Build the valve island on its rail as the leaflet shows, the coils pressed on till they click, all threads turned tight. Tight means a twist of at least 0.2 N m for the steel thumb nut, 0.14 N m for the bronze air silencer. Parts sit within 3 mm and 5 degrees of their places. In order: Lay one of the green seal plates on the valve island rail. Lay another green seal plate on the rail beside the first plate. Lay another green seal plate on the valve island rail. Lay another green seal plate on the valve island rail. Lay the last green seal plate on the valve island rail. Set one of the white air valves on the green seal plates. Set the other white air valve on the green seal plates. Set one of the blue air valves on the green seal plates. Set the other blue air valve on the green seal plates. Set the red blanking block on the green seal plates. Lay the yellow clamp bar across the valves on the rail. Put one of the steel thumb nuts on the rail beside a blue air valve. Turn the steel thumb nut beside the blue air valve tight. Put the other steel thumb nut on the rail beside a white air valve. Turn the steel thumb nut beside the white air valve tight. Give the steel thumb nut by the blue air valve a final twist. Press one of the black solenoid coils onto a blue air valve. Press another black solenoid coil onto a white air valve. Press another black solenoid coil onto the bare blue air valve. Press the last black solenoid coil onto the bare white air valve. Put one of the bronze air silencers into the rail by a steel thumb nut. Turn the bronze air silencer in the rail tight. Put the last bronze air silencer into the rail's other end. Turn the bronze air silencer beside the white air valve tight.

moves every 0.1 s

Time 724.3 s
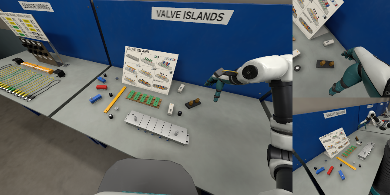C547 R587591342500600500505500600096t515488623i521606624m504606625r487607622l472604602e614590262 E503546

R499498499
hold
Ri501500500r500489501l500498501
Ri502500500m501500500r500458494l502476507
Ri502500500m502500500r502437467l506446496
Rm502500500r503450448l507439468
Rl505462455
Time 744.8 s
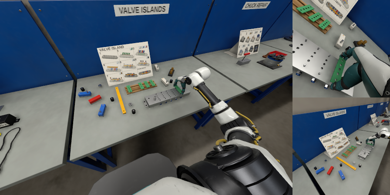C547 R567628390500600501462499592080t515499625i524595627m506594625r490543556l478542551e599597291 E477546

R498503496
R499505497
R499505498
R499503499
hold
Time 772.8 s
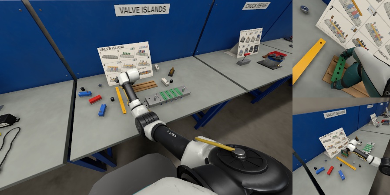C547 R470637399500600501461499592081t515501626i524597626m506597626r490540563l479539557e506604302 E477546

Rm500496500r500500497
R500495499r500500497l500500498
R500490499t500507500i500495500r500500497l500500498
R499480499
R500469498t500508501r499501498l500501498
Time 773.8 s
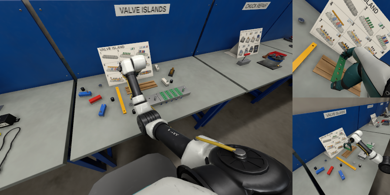C547 R482613393499600502461498592080t515501625i524595626m507596626r490542556l478541551e509605304 E477546

R556495473
R556499472
R556499472
R556501472
R554506473
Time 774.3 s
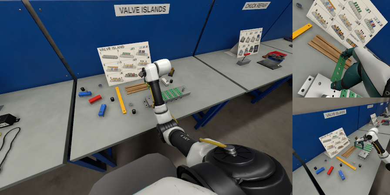C547 R512612380499600502461498592080t515501625i524595626m507596626r490542556l478541551e535618300 E477546

R546519477
R535531482
R518533489
R505527496
R500516499
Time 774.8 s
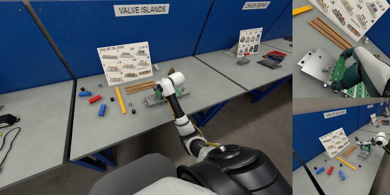C547 R526626372500600501461499592080t515501625i524595626m507596626r490542556l478541551e560623289 E477546

hold
hold
hold
R499501498500501500500
R499503497
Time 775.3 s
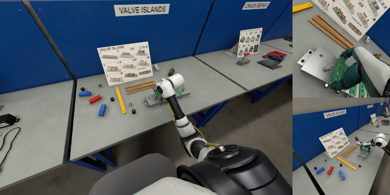C547 R527628372500600501462499592080t515501625i524595626m507596626r490542556l478541551e560624288 E477546

R499505497500501500500
R499505498
R499503499
hold
hold
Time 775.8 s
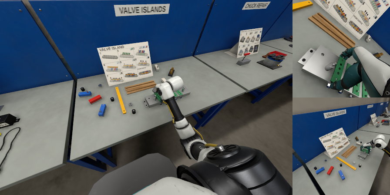C547 R527631372500600501463499593080t515501625i524595626m507596626r490542556l478541551e560625286 E477546

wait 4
R498497498
hold
R499498499
hold
Rt501507501i499496501m500497500r500501499
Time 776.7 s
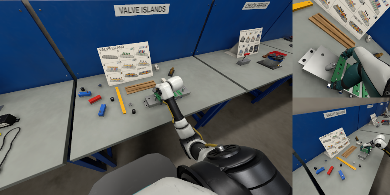C547 R527631372500600501463499593080t515501625i524595626m506596626r490542556l478541551e560625286 E477546

R499500499t500502500i500499500m500499500r500501500
R499501499t500499500i500501500m500501500r500499500
R499501498t500497500i500503500m500503500r500499500
Rt500495500i500505500m500505500
Rt500492499i500505500m500507500r500499504l500500503
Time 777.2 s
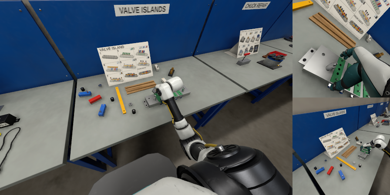C547 R527631372500600501463499593090t515496625i524601626m506600626r490542556l478541551e560625285 E477546

R500496499t500493499i500504499l500499503
R500484499r500499507l501498506
R501470500
R505455502500502500500r500500504l500500503
R514449504500505500500t500499500i500504499l500500502
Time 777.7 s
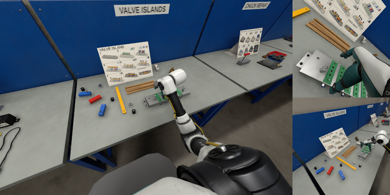C547 R529617373499600501465499593096t515490624i524600626m506604626r490540564l479540558e561622291 E477546

R531457510500510500500r500500502
R547473516499515500500
R556486519499519500500l500500501
R559494520500520500500
R557498519500519500500
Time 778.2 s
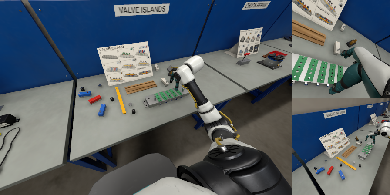C547 R555608382500600500494500600096t515489624i524604625m506604626r490540566l479539559e585605297 E477546

R552498517500517500500
R541498514500514499500
R529498510501510499500
R515498505501506499500
hold
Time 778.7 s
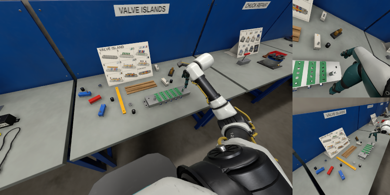C547 R572608388500600500514500599096t515489623i524604625m506604626r490540566l479539559e596595296 E477546

R499498499
hold
hold
B499498503
B498494507
B497490513
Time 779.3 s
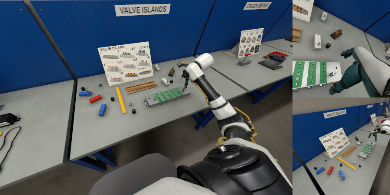C547 R572608388500600500514500599096t515489623i524604625m506604626r490540566l479539559e597595296 E477546

B496486518
B494482522
B493478527
B492474532
B492471536
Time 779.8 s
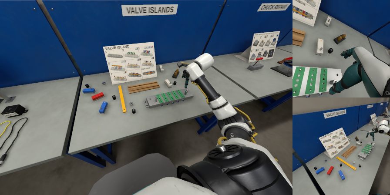C547 R573608388500600500514500599096t515489623i524604625m506604626r490540566l479539559e597595296 E477546

B491468540
B490466543
B489463547
B489461549
B488459551
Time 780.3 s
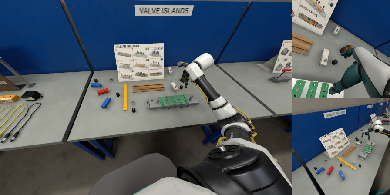C547 R572608388500600500514500599096t515489623i524604625m506604626r490540566l479539559e597595298 E477546

B488458552
B488457554
B488456555
B488456554
B488457554
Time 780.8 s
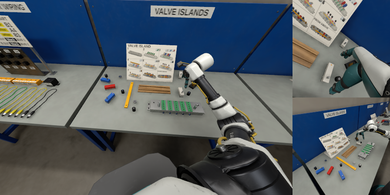C547 R572608388500600500514500599096t515489623i524604625m506604626r490540566l479539559e596595296 E477546

B488457554
B488458552
B488459550
B489461548
B490464546
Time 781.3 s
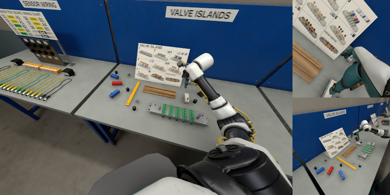C547 R572608388500600500514500599096t515489623i524604625m506604626r490540566l479539559e596595296 E477546

B490467542
B491470538
B492472535
B493476530
B494480525
